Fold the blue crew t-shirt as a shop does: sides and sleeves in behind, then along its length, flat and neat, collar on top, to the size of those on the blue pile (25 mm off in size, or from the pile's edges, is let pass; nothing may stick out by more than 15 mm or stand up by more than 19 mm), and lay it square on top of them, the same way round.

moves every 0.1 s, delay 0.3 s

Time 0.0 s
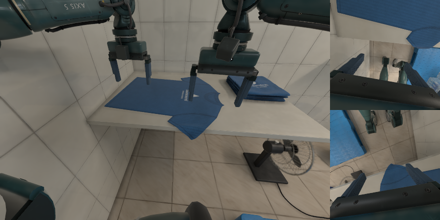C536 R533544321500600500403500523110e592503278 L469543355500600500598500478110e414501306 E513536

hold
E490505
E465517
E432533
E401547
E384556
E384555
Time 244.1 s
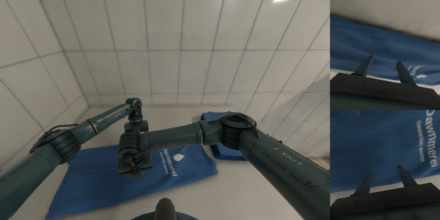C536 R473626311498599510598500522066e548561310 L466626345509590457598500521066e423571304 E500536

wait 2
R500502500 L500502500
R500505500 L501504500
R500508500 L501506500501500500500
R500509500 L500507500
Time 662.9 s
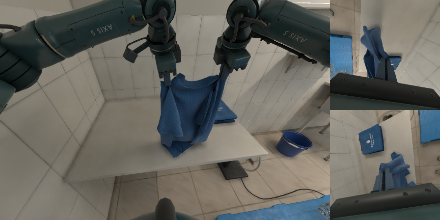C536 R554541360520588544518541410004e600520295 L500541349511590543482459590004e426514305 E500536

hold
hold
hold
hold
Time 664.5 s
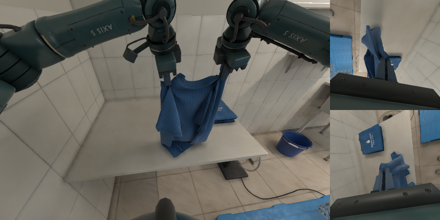C536 R554541360520588544518541410004e600520295 L500541349511590543482459590004e426514305 E500536

hold
hold
hold
hold
hold
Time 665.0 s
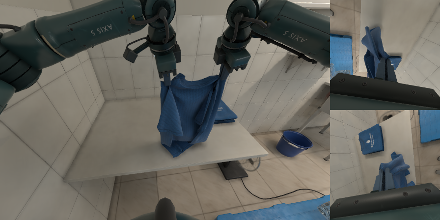C536 R554541360520588544518541410004e600520295 L500541349511590543482459590004e426514305 E500536

hold
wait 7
B504498503
B514495511
B526492521
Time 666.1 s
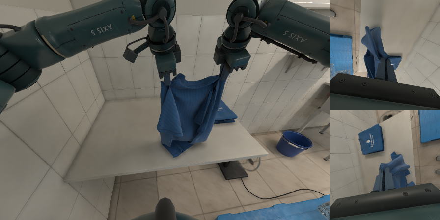C536 R554541360520588544518541410004e600520295 L500541349511590543482459590004e426514305 E500536

B538488530
B548485537
B555484543
B558483546
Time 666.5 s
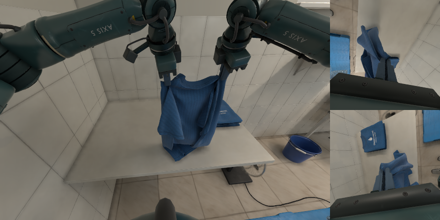C536 R554541360520587544518541411004e600520295 L500541349511589543482459589004e426514306 E500536

B558483547
B555484544
B549486539
B539488532
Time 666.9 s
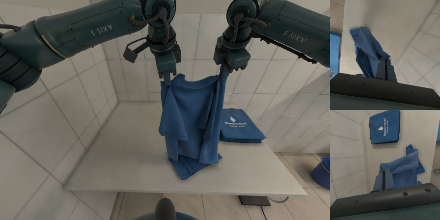C536 R554541360520588544517541410004e600520295 L500541349511590543482459590004e426514305 E500536

B528491523
B515495512
hold
hold
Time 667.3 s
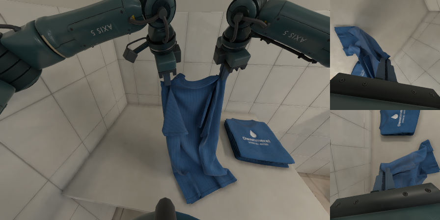C536 R554542360520588544517541410004e600520294 L500542349511590543483459590004e426514304 E500536

B500500500
hold
hold
hold
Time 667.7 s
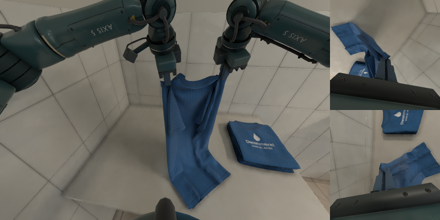C536 R554541360520587544517541411004e600520296 L500541349511590543483459589004e426514306 E500536

hold
hold
hold
hold
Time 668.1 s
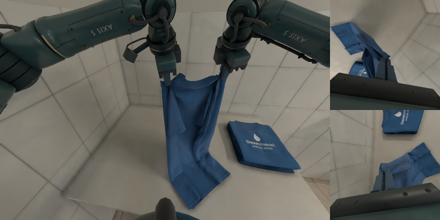C536 R554541360520588544517541410004e600520295 L500541349511590543483459590004e426514305 E500536

hold
hold
hold
hold
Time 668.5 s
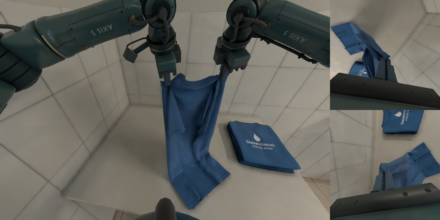C536 R554541360520588544517541410004e600520295 L500541349511590543483459590004e426514305 E500536

hold
hold
hold
hold
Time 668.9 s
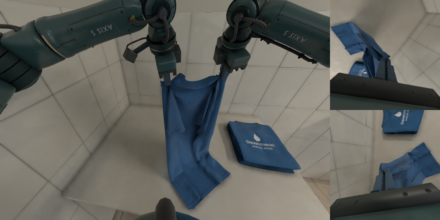C536 R554541360520588544517541410004e600520295 L500541349511590543483459590004e426514305 E500536

hold
R500501500 L500501500
R500504500e500504500 L500504500e500504500
R500510500e500510500 L500510500e500510500
R500516500e500516500 L500516500e500517500
R500521500e500520500 L500522500e499521500
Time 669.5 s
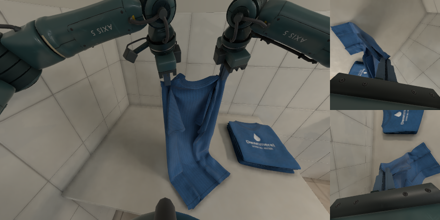C536 R554542360520588544517541410004e600520295 L500542349511590543483459590004e426515305 E500536

R500526500e501524500 L500526500e499523501
R500524500e501522500 L500524500e499522500
R500520500e500520500 L500520500e500520500
R500519500e500520500 L499519500e500520500
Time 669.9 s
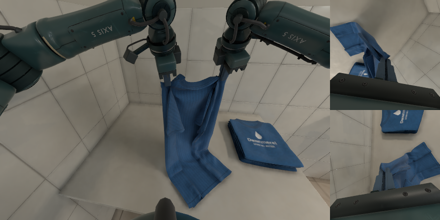C536 R554542360520588544517541410004e600522295 L500543349511590543483459590004e425516305 E500536

R500520500e500520500 L500520500e500520500
R500520500e500520500 L500520500e500520500
R500519500e500519500 L500519499e500519500
R500518500e500519500 L500519499e500519500
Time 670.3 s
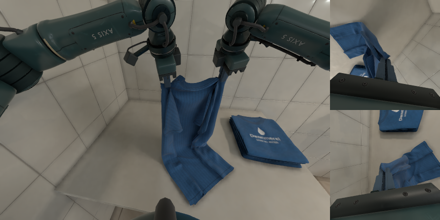C536 R554543360520588544517541410004e600522295 L500543349511590543483459590004e425516306 E500536

R500518500e500519500 L500518500e500519500
R500518500e500518500 L500518500e500519500
R500518500e500518500 L500518500e500518500
R500518500e500518500 L500518500e500518500
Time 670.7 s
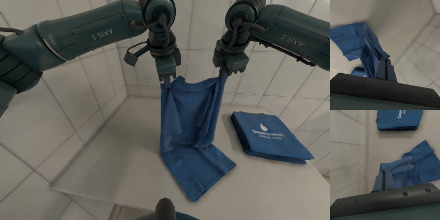C536 R554543360520588544517541410004e600522295 L500543349511590543483459590004e425517306 E500536

R500515500e499517500 L500515500e501516499
R500509500e498513500 L500509500e501513499
hold
hold
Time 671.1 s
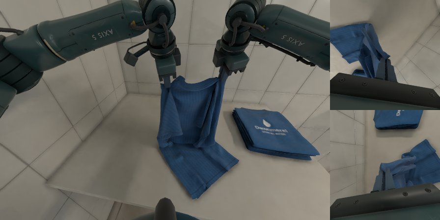C536 R554543360520588544517541410004e600522295 L500543349511590543483459590004e425516305 E500536

hold
hold
hold
hold
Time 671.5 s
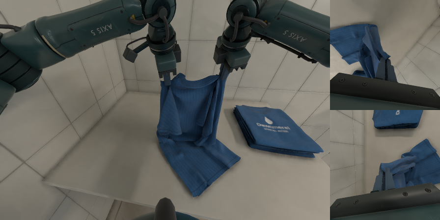C536 R554541360520588544517541410004e600520295 L500541349511590543483459590004e426515305 E500536

hold
hold
hold
hold
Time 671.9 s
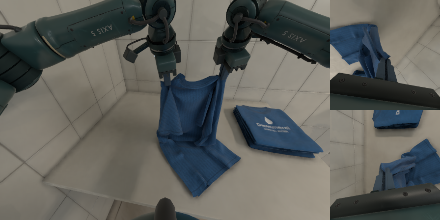C536 R554541360520588544517541410004e600520295 L500541349511590543483459590004e426515305 E500536

hold
hold
hold
hold
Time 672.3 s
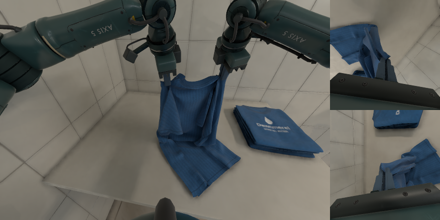C536 R554541360520588544517541410004e600520295 L500542349511590543483459590004e426515305 E500536

hold
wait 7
R504503504 L504503504
R508507509500499501500 L508507508500499500500
R511510514499498502500 L511510512500498501500
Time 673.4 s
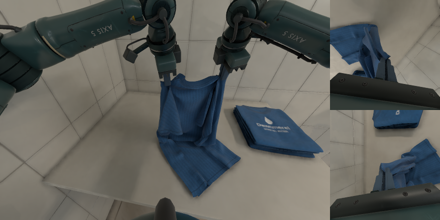C536 R554541360520588544517541410004e600520295 L500542349511590543483459590004e426515305 E500536

R513511516499498502500 L512512513
R514512517500498502500 L513513514500499501500
R515513518500498502500 L515513516500498501500
R515514519500498502500 L516514516500498501500
